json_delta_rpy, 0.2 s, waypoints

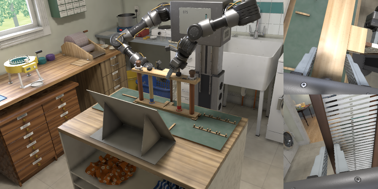R 338 -17 129, -1 98 -18, 100 1 0, 15. L 510 48 245, 1 -50 -87, -100 -2 0, 56. Base. Camera 1664 754 826, -69 -56 -46, -59 80 -8

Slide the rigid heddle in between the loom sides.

{"right": {"position": {"x": 5.0, "y": 0.0, "z": 1.5}, "rotation": {"roll": 0.9, "pitch": -0.3, "yaw": 0.0}, "grip": 0.00}, "left": {"position": {"x": 0.3, "y": 0.0, "z": 0.3}, "rotation": {"roll": -0.1, "pitch": -0.3, "yaw": 0.2}, "grip": 0.44}}
